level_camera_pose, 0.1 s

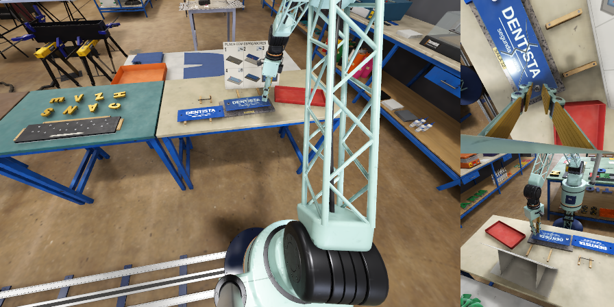R 235 613 902, 0 100 0, 37 0 93, 27. Base. Camera 1565, 0 81 58, 100 0 0
R559653475500600500537500593027 B500500500

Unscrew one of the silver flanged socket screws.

R559653475500600500503500600000
